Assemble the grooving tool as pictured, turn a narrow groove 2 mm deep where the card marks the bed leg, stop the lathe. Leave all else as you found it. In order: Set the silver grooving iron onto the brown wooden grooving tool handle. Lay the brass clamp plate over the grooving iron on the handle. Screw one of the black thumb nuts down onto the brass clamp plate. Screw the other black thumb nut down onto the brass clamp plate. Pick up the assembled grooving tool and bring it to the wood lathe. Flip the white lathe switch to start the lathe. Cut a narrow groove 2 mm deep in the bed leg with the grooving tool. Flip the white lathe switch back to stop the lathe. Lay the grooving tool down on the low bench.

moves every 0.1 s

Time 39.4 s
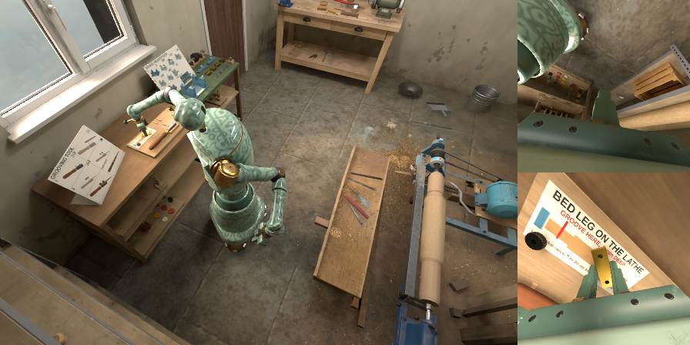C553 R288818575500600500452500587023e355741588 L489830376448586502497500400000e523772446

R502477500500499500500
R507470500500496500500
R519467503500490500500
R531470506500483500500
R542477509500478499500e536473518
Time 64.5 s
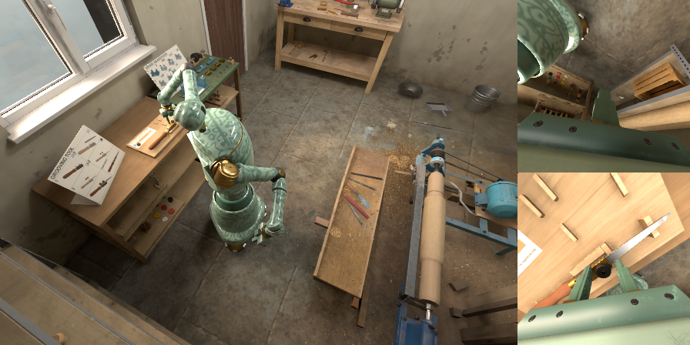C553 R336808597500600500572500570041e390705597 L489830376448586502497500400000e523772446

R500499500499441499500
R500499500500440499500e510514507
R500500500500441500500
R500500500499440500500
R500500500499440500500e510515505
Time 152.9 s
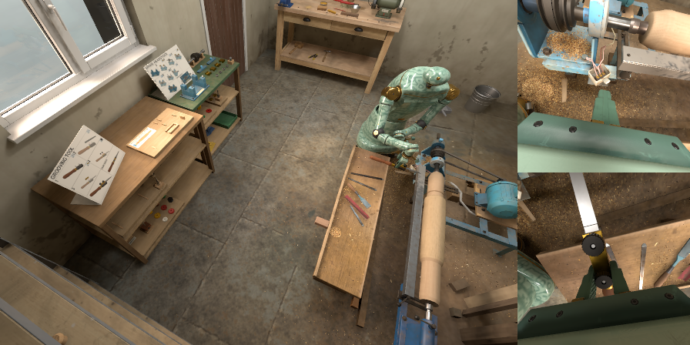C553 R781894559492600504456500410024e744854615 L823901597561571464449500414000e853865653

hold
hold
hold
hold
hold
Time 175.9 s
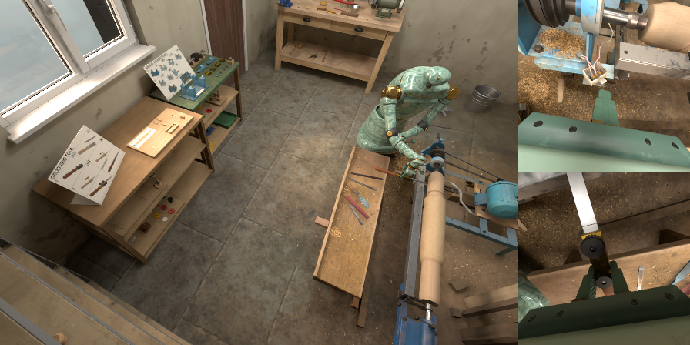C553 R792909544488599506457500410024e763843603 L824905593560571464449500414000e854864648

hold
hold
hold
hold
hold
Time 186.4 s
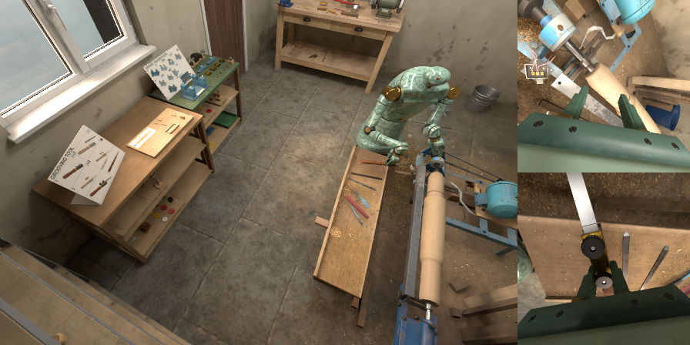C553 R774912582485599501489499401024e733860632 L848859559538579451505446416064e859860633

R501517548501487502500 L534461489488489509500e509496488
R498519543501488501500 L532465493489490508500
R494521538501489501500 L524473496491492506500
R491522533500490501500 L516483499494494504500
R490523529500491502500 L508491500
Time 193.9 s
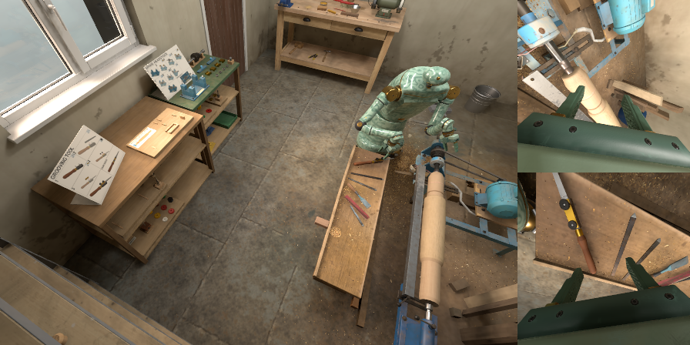C553 R759893589484599497518500402077e711849634 L861844556537574444524434429067e862859629

hold
hold
hold
hold
hold
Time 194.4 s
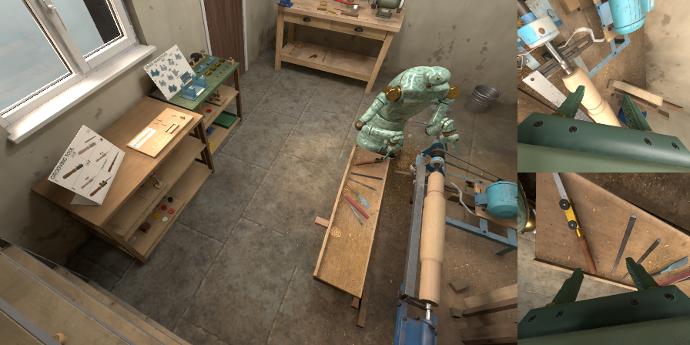C553 R759893589484599497518500402077e711849634 L861844556537574444524434429067e862859629

hold
hold
hold
hold
hold
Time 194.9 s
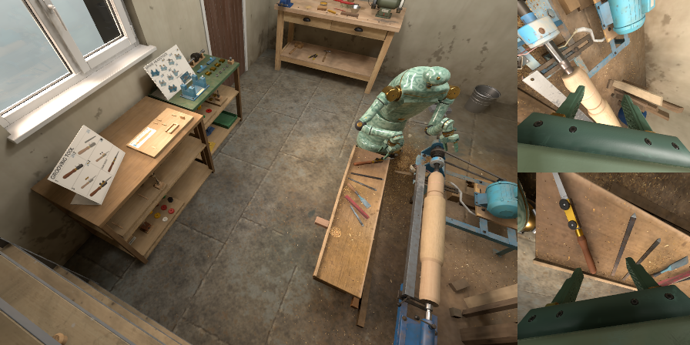C553 R759893589484599497518500402077e711849634 L861844556537574444524434429067e862859629

hold
hold
hold
hold
hold
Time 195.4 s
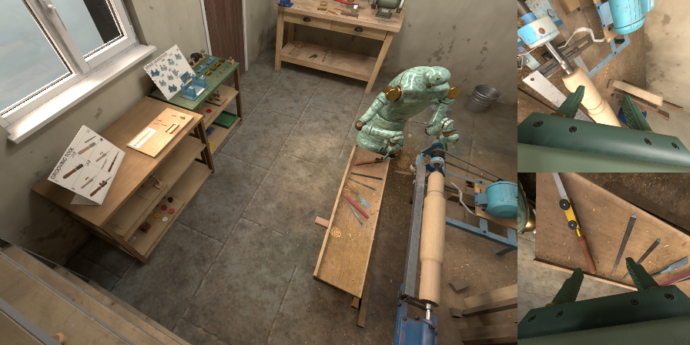C553 R759893589484599497518500402077e711849634 L861844556537574444524434429067e862859629

hold
hold
hold
hold
hold
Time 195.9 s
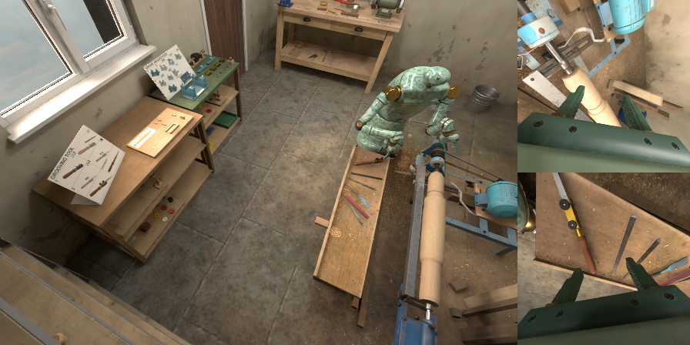C553 R759893589484599497518500402077e711849634 L861844556537574444524434429067e862859629

hold
hold
hold
hold
hold
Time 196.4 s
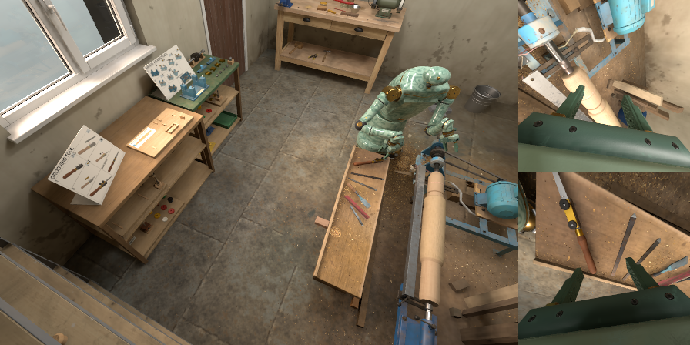C553 R759893589484599497518500402077e711849634 L861844556537574444524434429067e862859629

hold
hold
hold
hold
hold
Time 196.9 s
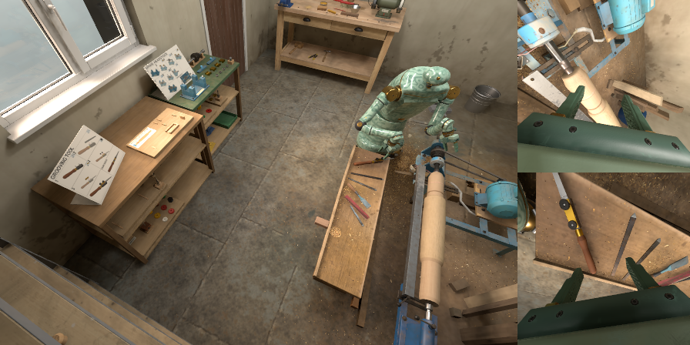C553 R759893589484599497518500402077e711849634 L861844556537574444524434429067e862859629

hold
hold
hold
hold
hold
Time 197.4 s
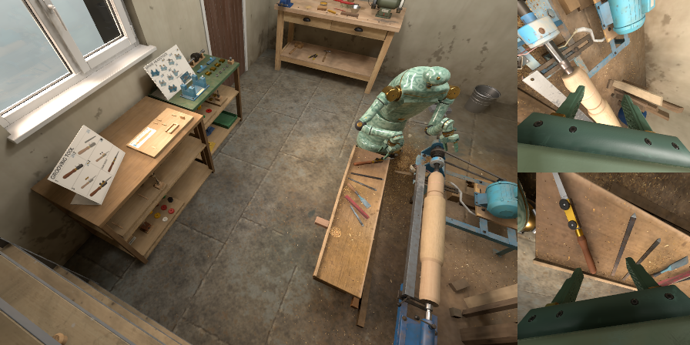C553 R759893589484599497518500402077e711849634 L861844556537574444524434429067e862859629

done
